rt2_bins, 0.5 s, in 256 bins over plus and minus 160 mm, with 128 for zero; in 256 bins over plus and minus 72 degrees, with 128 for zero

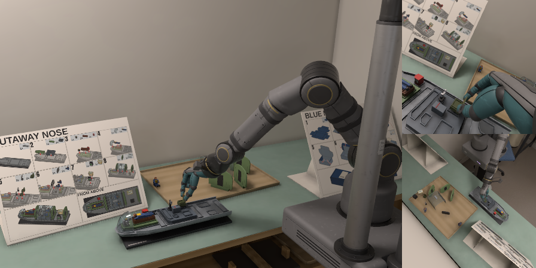R 397 378 87, 1 40 -92, 100 0 1, 6, tips 14 27 104, 13 53 105, 6 38 53. Base. Camera -670 864 710, 84 -42 -34, -44 -90 2

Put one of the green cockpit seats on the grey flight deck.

0 129 128 123 128 128 128 255 128 128 128 128 128 128 128 128 128 128 128 128
